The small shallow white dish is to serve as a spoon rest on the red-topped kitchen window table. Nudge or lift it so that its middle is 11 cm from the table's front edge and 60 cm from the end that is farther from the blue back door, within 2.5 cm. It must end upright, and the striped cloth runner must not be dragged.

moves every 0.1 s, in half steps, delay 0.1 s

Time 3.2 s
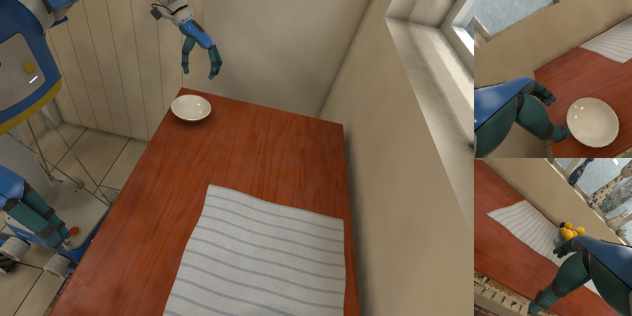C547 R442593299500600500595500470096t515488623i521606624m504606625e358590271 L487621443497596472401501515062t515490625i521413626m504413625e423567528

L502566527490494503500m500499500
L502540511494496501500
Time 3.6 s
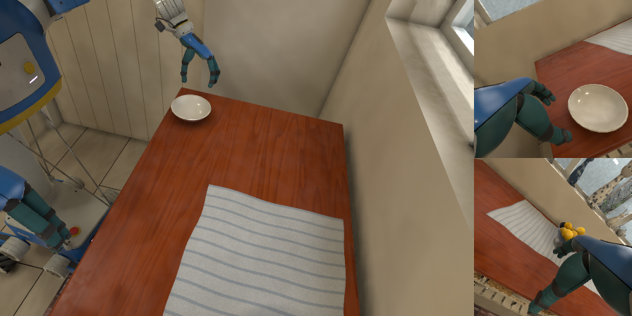C547 R442594299500600500595500470096t515488623i521606624m504606625e358590271 L487631448497594466401500511067t515494625i521412626m504412625e417563529

hold
hold
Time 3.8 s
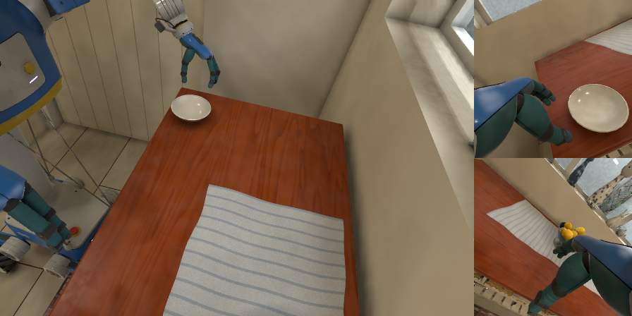C547 R442594299500600500595500470096t515488623i521606624m504606625e358590271 L487631448497594466401501511067t515494625i521412626m504412625e417563529

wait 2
L505504497
L507504496
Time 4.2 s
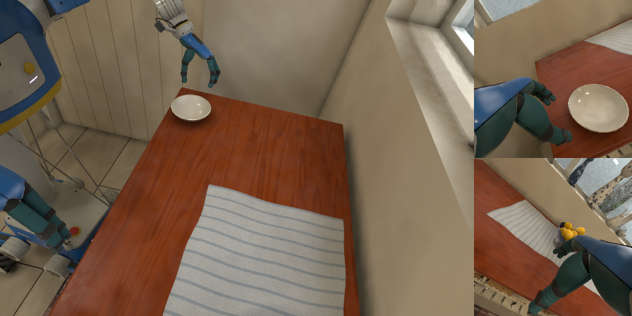C547 R442594299500600500595500470096t515488623i521606624m504606625e358590271 L487631448497594466401501511067t515494625i521412626m504412625e417563529

hold
hold
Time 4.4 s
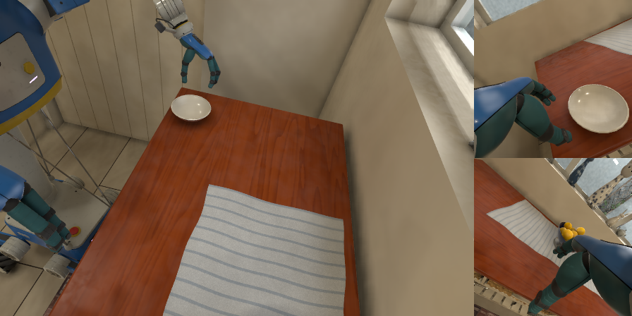C547 R442594299500600500595500470096t515488623i521606624m504606625e358590271 L487631447497594466401501511067t515494625i521412626m504412625e417564529

hold
L500528496
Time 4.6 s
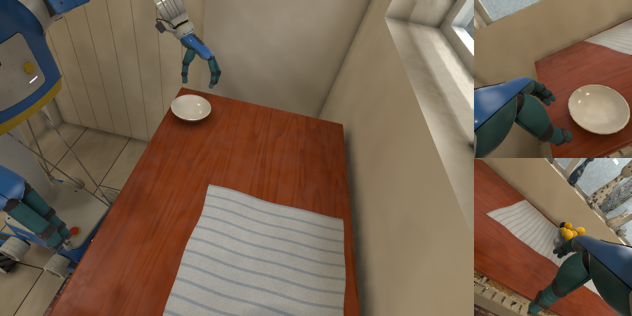C547 R442594299500600500595500470096t515488623i521606624m504606625e358590271 L488631447497594466401501511067t515494625i521412626m504412625e417564529

L497550488499500503500
L497558472
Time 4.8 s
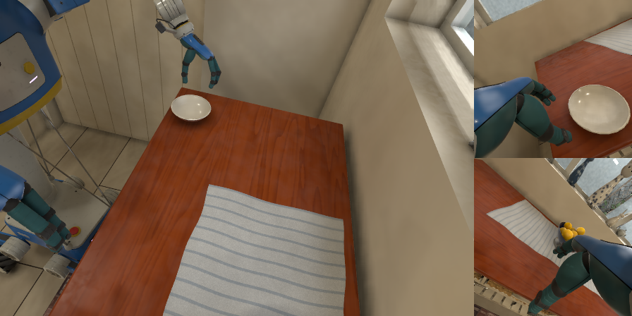C547 R442593299500600500595500470096t515488623i521606624m504606625e358590271 L488632447497594466401501511067t515494625i521412626m504412625e418565529

L499546459e532542495
L497528455
